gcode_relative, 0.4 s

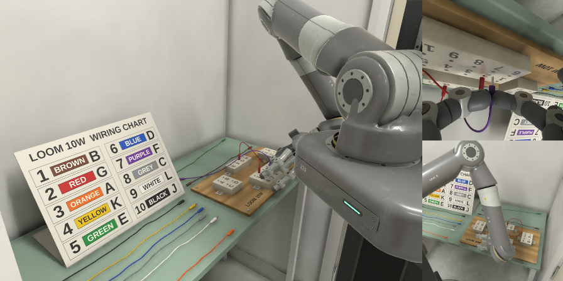R -7 -457 75, 66 -35 -67, 46 89 -2, 1, tips 0 -14 158, 30 94 176, 0 10 161, -30 94 177. Base. Camera 464 377 562, -27 -88 -38, -96 29 1

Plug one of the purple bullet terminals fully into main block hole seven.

G91 G1 X0.7 Y-0.2 Z-7.2 A0.0 B0.0 C0.0 S0.0
